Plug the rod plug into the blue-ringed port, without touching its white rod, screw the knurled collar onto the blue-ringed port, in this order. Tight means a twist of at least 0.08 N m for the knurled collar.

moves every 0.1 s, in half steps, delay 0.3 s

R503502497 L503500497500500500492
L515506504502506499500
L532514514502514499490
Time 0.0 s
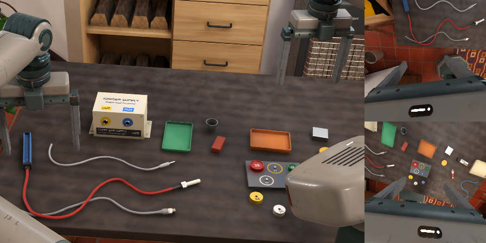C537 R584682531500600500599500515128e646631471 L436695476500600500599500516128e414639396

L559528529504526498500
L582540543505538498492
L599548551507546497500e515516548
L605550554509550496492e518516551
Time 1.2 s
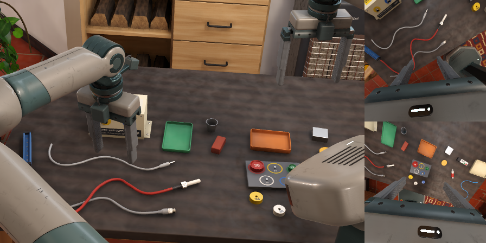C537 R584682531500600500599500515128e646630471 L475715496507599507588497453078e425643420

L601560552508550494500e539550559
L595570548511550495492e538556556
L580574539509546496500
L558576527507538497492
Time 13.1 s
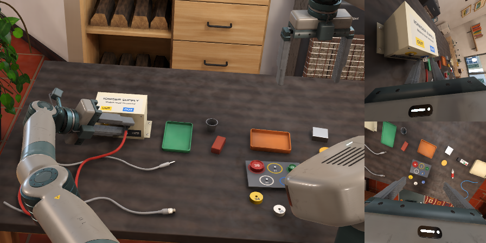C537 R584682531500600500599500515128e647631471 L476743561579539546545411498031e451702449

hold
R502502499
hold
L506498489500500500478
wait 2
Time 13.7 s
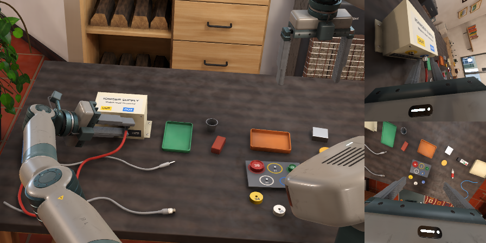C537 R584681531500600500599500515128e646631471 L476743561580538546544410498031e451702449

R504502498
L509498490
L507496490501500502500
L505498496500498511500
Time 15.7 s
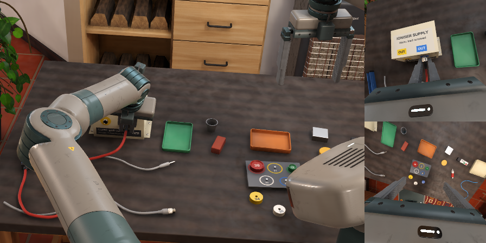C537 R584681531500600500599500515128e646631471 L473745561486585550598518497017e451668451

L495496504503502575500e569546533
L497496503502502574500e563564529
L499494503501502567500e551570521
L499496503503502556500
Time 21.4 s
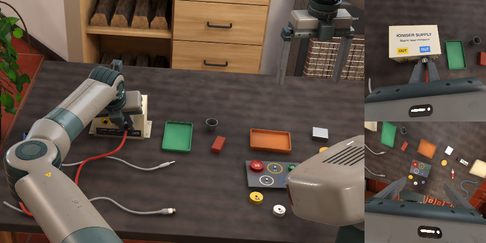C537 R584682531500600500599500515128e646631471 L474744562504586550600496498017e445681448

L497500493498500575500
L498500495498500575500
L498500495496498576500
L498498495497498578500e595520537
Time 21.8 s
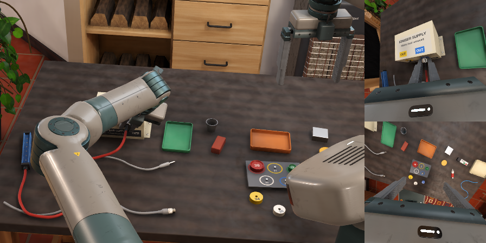C537 R584681531500600500599500515128e646631471 L473744562463578551590543499017e458674456

L499498494499498572500
L499498494498498560500
L499498494499498542500
L501498493499498522500
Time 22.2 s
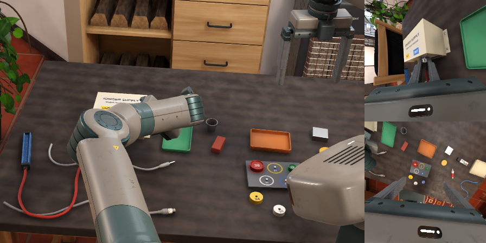C537 R584681531500600500599500515128e646630471 L472744562431552551560580500017e476676463

hold
L501500493
hold
L501500493498498501500
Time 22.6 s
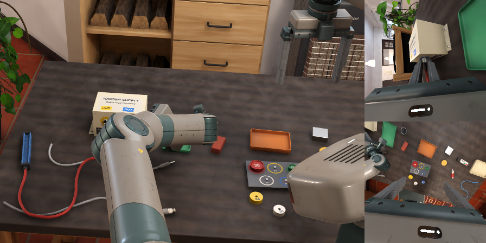C537 R584682531500600500599500515128e646630471 L472743562423538551544590500017e483680465

hold
hold
L501498497500500500500
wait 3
L501500497500500500500
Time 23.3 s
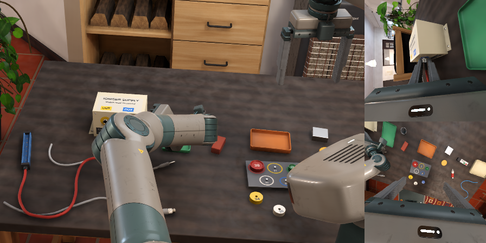C537 R584681531500600500599500515128e647630471 L472743562423538551544590500017e483680465

hold
hold
hold
L501500497500500500514
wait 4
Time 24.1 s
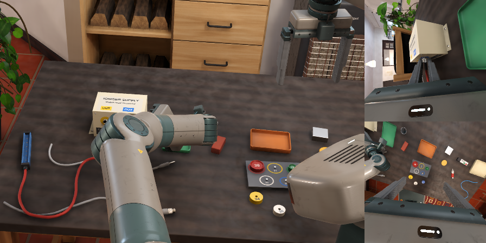C537 R584681531500600500599500515128e646630471 L472743562423538551544590500030e483680465

L503500497499498487500
L504502494498498470500
L504502494498498446500
L504504494499500428500
L505502496501500417500e376480452
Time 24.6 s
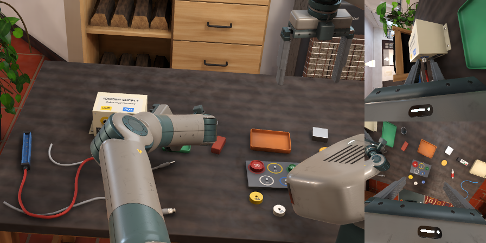C537 R584681531500600500599500515128e646630471 L472744562424540551546589499031e482679464

L507502497501502412500
L510502498500502410500
R504502498 L510500498500502410500e391526441
L508500499502502410500e400538441
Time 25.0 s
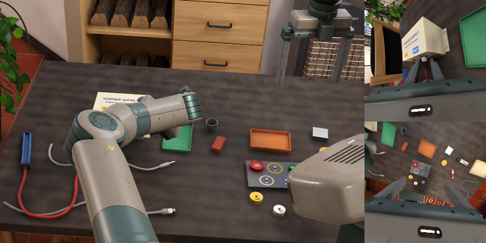C537 R584681531500600500599500515128e646630471 L472744561444567550576565499031e467675460

L508498499502502410500
L508496499501500408500
L507498497501500408500
L508498499502500410500
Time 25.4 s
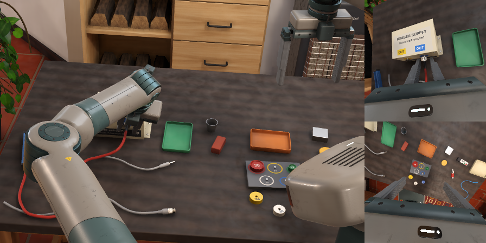C537 R584681531500600500599500515128e646631471 L474745561494587550600508498031e446679448

L506496499502500410500
L506494499500500410500
L507494497501502412500
L508496494502502425500
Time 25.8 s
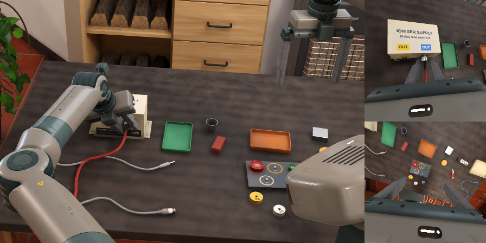C537 R584682531500600500599500515128e647631471 L475744561535580549592460498031e440689443

L509498492500502441500
L511500491499500463500
hold
hold
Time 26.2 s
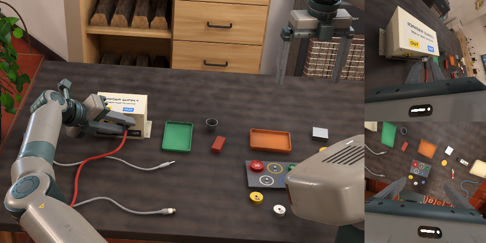C537 R584682531500600500599500515128e647631471 L475743561571551549559419498031e444703444

hold
L505498491
hold
L505498491500500500477
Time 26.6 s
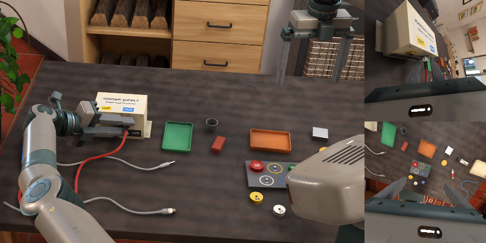C537 R584682531500600500599500515128e647631471 L476743561578539548545411499031e449706447

hold
hold
hold
L505498491501500502500
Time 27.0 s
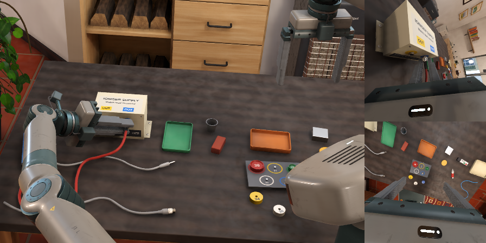C537 R584682531500600500599500515128e647631471 L476743561579539548545411499017e449706447

L504498494501500513500
L504500494501498528500
L501502497501498548500e459472476
L499504498501498563500
L498504496503500571500
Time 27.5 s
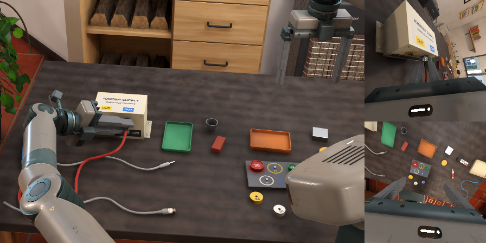C537 R584681531500600500599500515128e647631471 L476743561577542548549413498017e449706447

L497504497502500574500e476430495
L497504497502500574500
L497504497502502574500
L497504497502502574500
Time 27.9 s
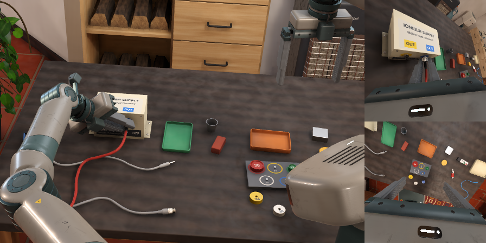C537 R584681531500600500599500515128e647631471 L475744561550571550582443499017e440694443

L497502497502502574500
L497502497500502574500
L497502497499500572500
L497500497499500572500e561466539
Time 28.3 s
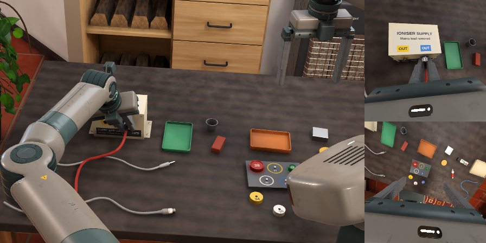C537 R584682531500600500599500515128e646631471 L474745561511585551599488499017e443681446

L497500497499500572500
L497500497500500574500
L497498497500500574500
L497498497498500575500
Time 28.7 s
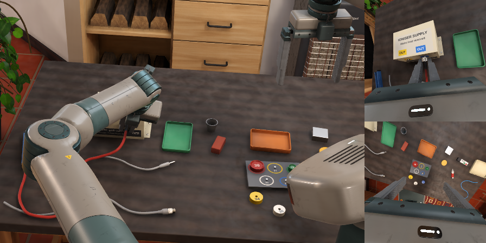C537 R584681531500600500599500515128e646630471 L473745561476582551596528499017e451675452

L497496497497500573500e588522536
L497496499499500566500
L499496498500500555500
L499496498499500538500
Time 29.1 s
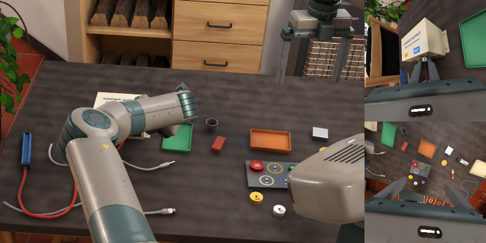C537 R584682531500600500599500515128e646630471 L472744561441562552572569500017e467673459

L501498497499500522514
hold
hold
hold
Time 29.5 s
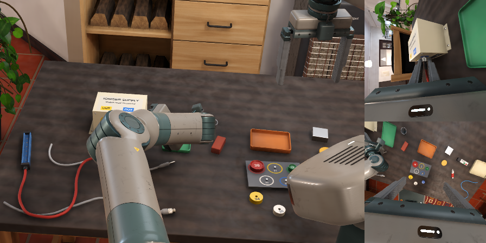C537 R584682531500600500599500515128e646631471 L472743561424540552547589500017e481678464

R504502498 L504502498
L504502498501500487500
L504504498500500470500
L503504497500500445500e417470475
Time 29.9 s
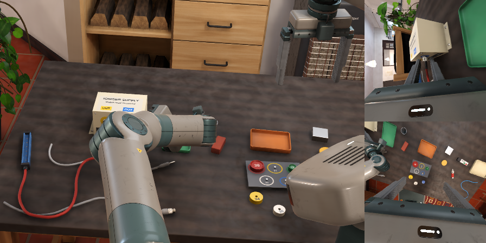C537 R584681531500600500599500515128e646631471 L471743561423538552544590500031e482679464

L505504496499500428500
L505504498498500416500
L508504499498502411500
L509502500500502410500
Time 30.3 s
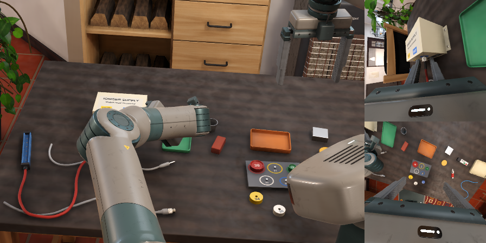C537 R584681531500600500599500515128e646630471 L472744561437558551567574499031e472674461

L511500500500502410500e390528439
L511500500500500410500e404542442
L511498500499500409500e421554450
L509498500499502409500
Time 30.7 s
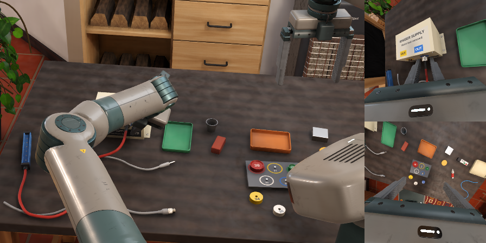C537 R584682531500600500599500515128e647630471 L473745561471581551594535499031e457673455

R505502498 L508498499502502410500
L508498499502500410500
L506496499502500410500
L508496499502500414500
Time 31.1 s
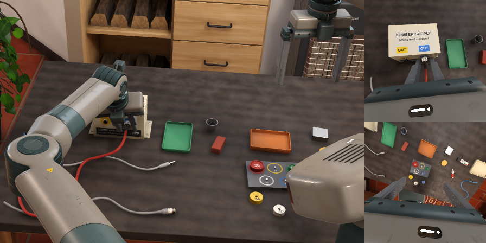C537 R584681531500600500599500515128e647630471 L474745561518585549598480498031e444680447

L507496497501500419500
L508496494500502430500
L510496493499502444500
L513498490499502459500
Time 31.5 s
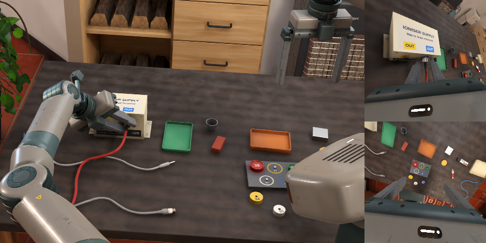C537 R584681531500600500599500515128e647630471 L475744562559564549574433499031e441696443

L512498488500500476500
hold
R501500497
L506498489500500500500
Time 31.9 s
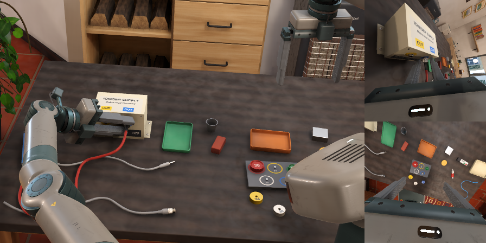C537 R584682531500600500599500515128e647630471 L475743562578541548547412498031e450704448

hold
hold
hold
R503502497
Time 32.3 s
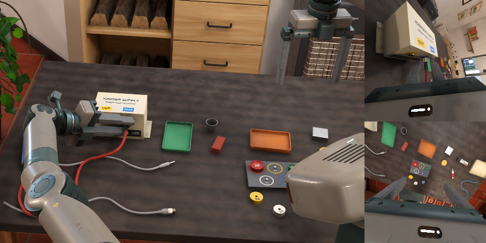C537 R584681531500600500599500515128e647630471 L476743562579538548545411498031e452705449

hold
hold
hold
L506498489500500500477
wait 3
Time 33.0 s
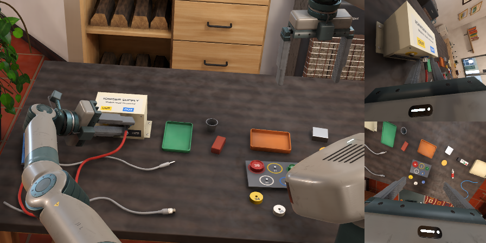C537 R584681531500600500599500515128e647630471 L476743562579539548545411498031e452704449

L507498490501500506500
L505498491501498517500
L504500494501498532500
L502502495501498552500e447466473
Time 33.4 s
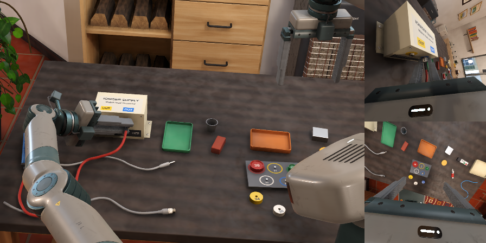C537 R584681531500600500599500515128e647630471 L476743562579538548544410498017e452704449

L500504496502500565500
L498504496502500574500
L498504496502500574500
L498504496502500574500
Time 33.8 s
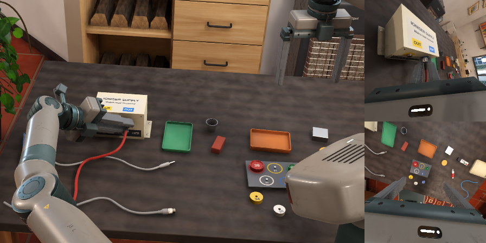C537 R584681531500600500599500515128e647630471 L475744562567556549565424499017e442699444

L498504496502500574500
L498504496500500574500
Re469498505 L498502496500502574500e536442528
L498502496498502575500
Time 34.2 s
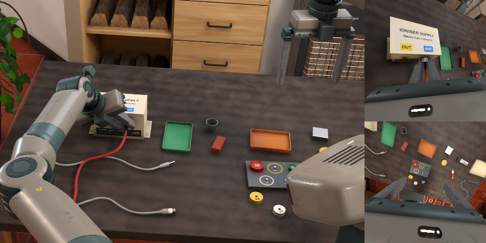C537 R584681531500600500599500515128e647631471 L475744562539577550590456498017e440689444

R504502498 L498502496498500575500
L498502496500500574500
L498500496499500572500e569484537
L498500496499500572500
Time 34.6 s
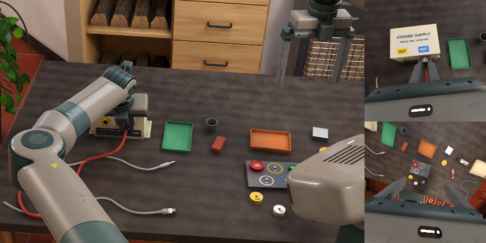C537 R584681531500600500599500515128e647631471 L474744562499586551600503498017e446676449

L498500495498500575500
L496498495498500575500e587516538
L498498496499498572500
L498498496500498564500
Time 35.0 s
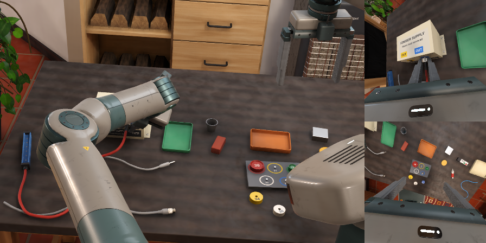C537 R584682531500600500599500515128e647631471 L473744562460575552588548499017e460671456

L500498496499498553500
L500498496497498534500e526540508
R501500497 L500498496497498519514
L500500496
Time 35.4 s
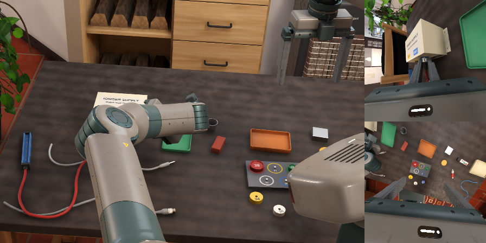C537 R584682531500600500599500515128e647630471 L472744562431549553558582500017e477675463

hold
L504500498500500500500
L504502498500500496500
L504504498501500482500
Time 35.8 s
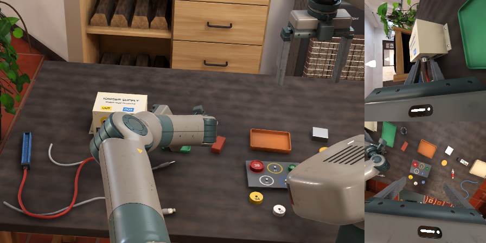C537 R584681531500600500599500515128e646631471 L472743562423538552544590500031e482679464

L503504497499500463500
L502504495498500440500
L505502496498500422500
L505502498499502413500
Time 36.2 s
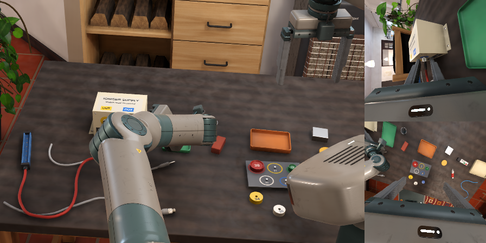C537 R584681531500600500599500515128e646631471 L472744562425540552547588500031e481679464

L508502499500502410500e377498443
L508502499500502410500
L510500498500500410500
L510502498500500410500
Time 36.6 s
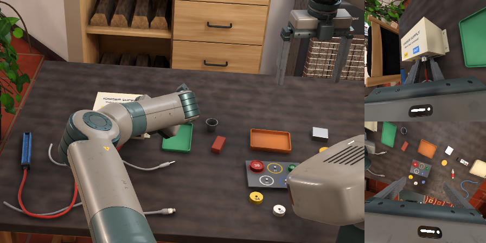C537 R584681531500600500599500515128e646631471 L472744561448569551579561499031e465675459

R504502498 L508500499500502410500
L506500499500502410500
L506498499500502410500
L508496499500500410500
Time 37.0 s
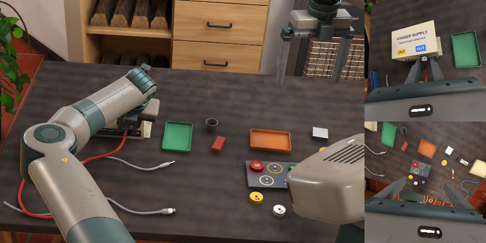C537 R584681531500600500599500515128e647630471 L474745561498587550600503499031e445680448

L508496499500500410500
L507496497502500414500
L507496495501500419500
L508496494501502432500
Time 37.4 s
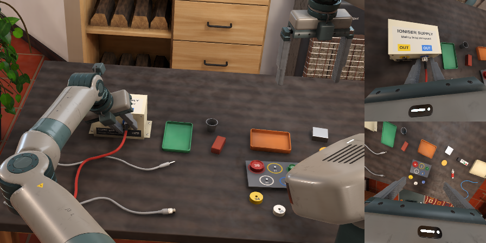C537 R584681531500600500599500515128e647630471 L475744561539578549590457498031e440690444

L509498492500502445500
L513498490500502465500
hold
hold
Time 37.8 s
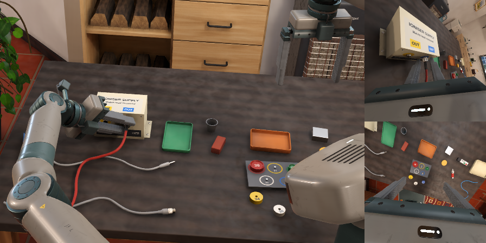C537 R584681531500600500599500515128e647630471 L475743562571550549558419499031e445703445

hold
hold
hold
hold
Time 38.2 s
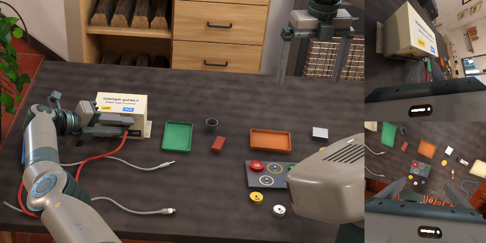C537 R584682531500600500599500515128e647630471 L475743562579538548545411498031e452705449

hold
L510498489
hold
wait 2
L506498489500500500477
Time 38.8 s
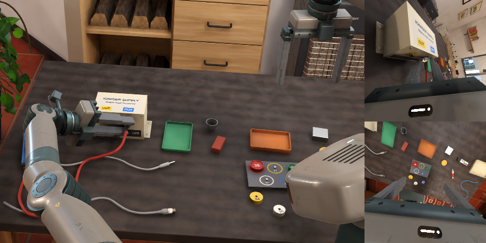C537 R584681531500600500599500515128e647630471 L476743562579539548545411498031e452705449

hold
hold
hold
hold
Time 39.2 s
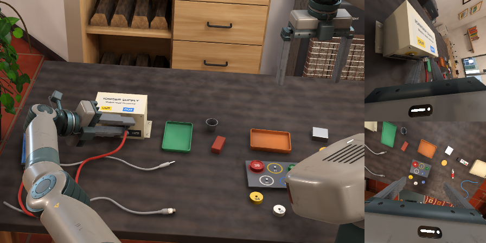C537 R584681531500600500599500515128e647630471 L476744562579538548545411498017e452705449

L505498491500498511500
L503500492501498526500
L500502496502498545500e450478472
L498504496502498560500
L497504497503500571500
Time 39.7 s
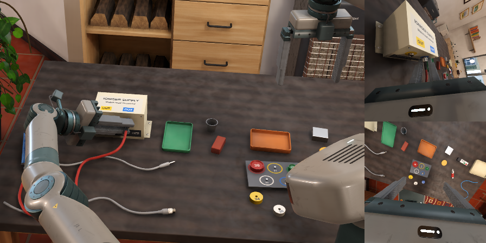C537 R584681531500600500599500515128e647630471 L476744562577542548548412499017e451705448

L497504497503500575500
L497504497503500575500
L497504497502500574500e501430513
L497504497502502574500
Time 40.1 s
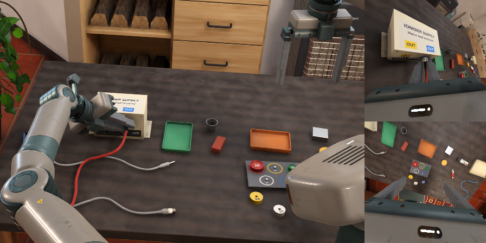C537 R584681531500600500599500515128e647631471 L475744562551570550581442499017e441695443

L497502497500502574500
L497502497500502574500
L497502497499502572500
L497500497499500572500
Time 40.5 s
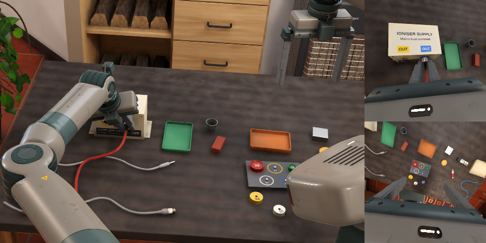C537 R584681531500600500599500515128e646631471 L474745562518584551598480499017e441684445

L496500495500500574500
L496500495500500574500e572486538
L497498497500500574500
L497498497497500573500
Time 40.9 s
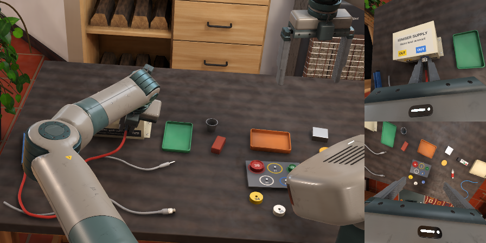C537 R584681531500600500599500515128e646631471 L473745562477583551596527499017e451675452

L497496497499500572500
L497496497499500566500
L498496496499500557500
L498496496498500540500e544526516
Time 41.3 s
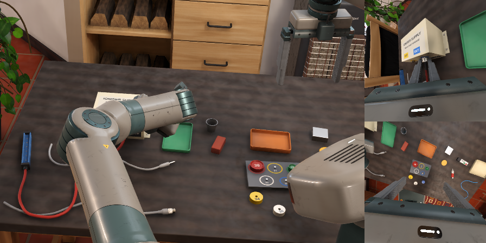C537 R584682531500600500599500515128e646630471 L472744562438559552569572500017e471674461

L500498496500500524514
hold
L503502497
L504504498500500489500
